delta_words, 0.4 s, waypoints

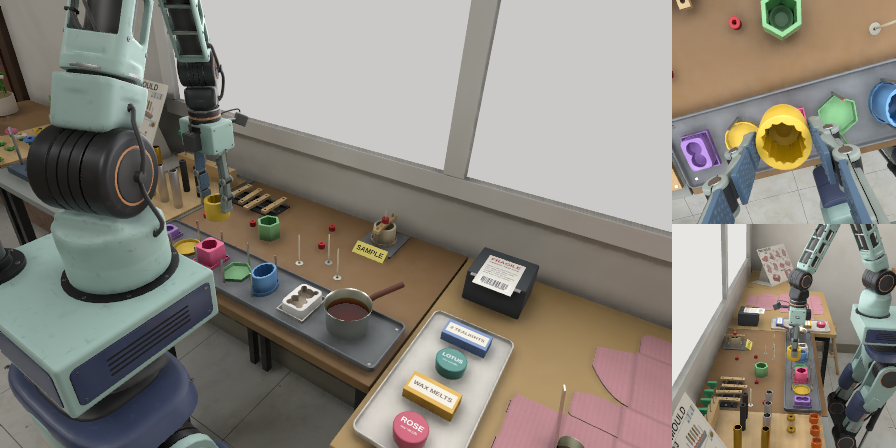R -253 483 895, 1 100 -1, 83 -2 -56, 52. Base. Camera 634, 1 52 86, 100 -3 0

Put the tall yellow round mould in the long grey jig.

R left 80 down 30 away 10 tipaway 1 close 3 B500500500
